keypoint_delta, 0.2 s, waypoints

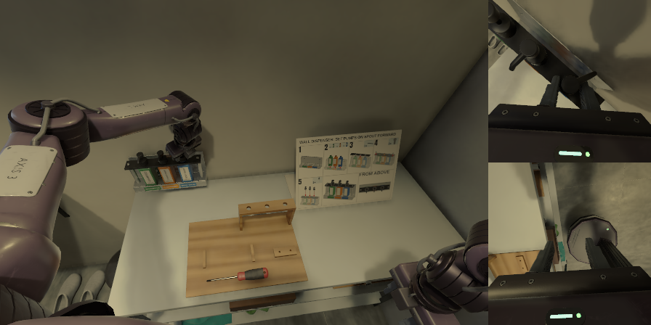R 340 580 101, 4 100 1, 11 0 -99, 50. L -234 591 583, -33 88 34, 72 0 70, 31. Base. Head 16 47. Camera 811, 0 73 68, 100 0 0

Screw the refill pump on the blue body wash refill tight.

R499500501500500498500499498 L475501485552499505537499549 B499500500 E499500
